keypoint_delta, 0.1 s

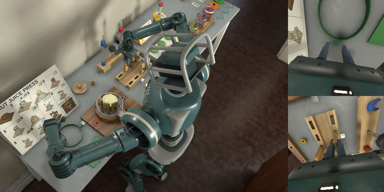R 26 1272 1134, 1 100 1, -80 0 60, 11. L -318 1346 581, -1 100 1, 80 1 -60, 39. Base. Camera 1395, 9 82 56, 99 -11 0

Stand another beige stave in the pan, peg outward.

R497459494495500501504500498 L500500500 B500500500
